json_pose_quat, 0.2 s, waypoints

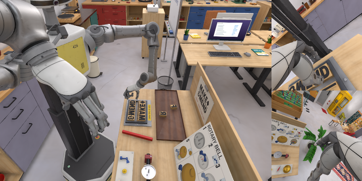R 597 -314 1484, 0 0 -100, 100 0 0, 104, tips 9 -10 133, 25 112 135, 7 113 135, -11 113 131. L 309 319 937, 0 0 -100, 87 49 0, 54, tips 13 -15 133, 26 -85 135, 7 -85 135, -11 -45 65. Base. Camera 852 -476 1776, -42 66 -62, 84 54 0
{"right": {"position": [0.597, -0.314, 1.484], "rotation": [0.001, -0.707, -0.707, 0.001], "gripper": 0.104, "thumb": [0.009, -0.010, 0.133], "index": [0.025, 0.112, 0.135], "middle": [0.007, 0.113, 0.135], "ring": [-0.011, 0.113, 0.131]}, "left": {"position": [0.309, 0.319, 0.937], "rotation": [0.000, -0.507, -0.862, -0.001], "gripper": 0.054, "thumb": [0.013, -0.015, 0.133], "index": [0.026, -0.085, 0.135], "middle": [0.007, -0.085, 0.135], "ring": [-0.011, -0.045, 0.065]}, "base": [0.000, 0.000, 0.000]}

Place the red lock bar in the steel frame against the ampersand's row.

{"right": {"position": [0.596, -0.314, 1.484], "rotation": [0.001, -0.707, -0.707, 0.000]}, "left": {"position": [0.310, 0.321, 0.960], "rotation": [0.002, -0.507, -0.862, -0.001], "thumb": [0.013, -0.016, 0.134], "ring": [-0.011, -0.044, 0.071]}}
